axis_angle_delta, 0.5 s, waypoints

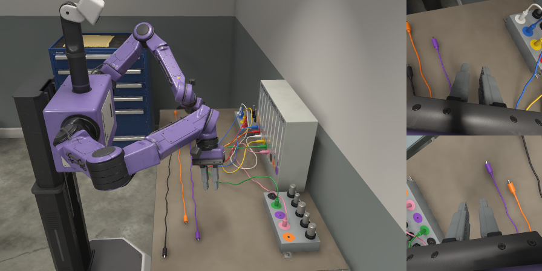R 488 -331 1002, 8 -31 -95, -95 26 -16, 20. L 490 270 968, 35 61 -71, 87 -49 1, 20. Base. Camera 382 -1207 1684, 8 87 -50, 100 -8 2

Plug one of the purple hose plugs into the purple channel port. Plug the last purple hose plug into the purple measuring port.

right position: -4.5 -2.7 -10.1; rotation: -0.83 0.39 0.39 33.1
left position: -4.8 10.5 -7.0; rotation: 0.00 0.01 1.00 30.1
base: 0.0 0.0 0.0
